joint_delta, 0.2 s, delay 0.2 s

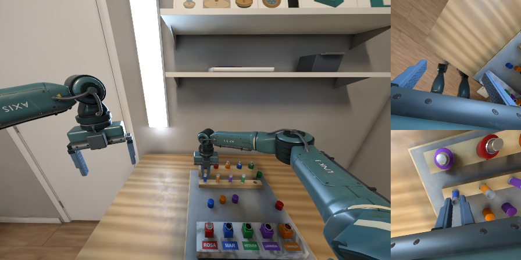R joints 90 42 -102 74 -87 78 -124, 555 -290 85, 0 0 -100, -42 -91 0, 15. L joints 110 19 -91 79 -72 99 -119, 492 62 305, 0 0 -100, 0 -100 0, 110. Torso joints 433. Base. Camera 114 -38 546, 84 -37 -40, -41 -91 0

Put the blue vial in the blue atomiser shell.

R556518495538524540515494 L501500500500501501500500 T499 B500500500
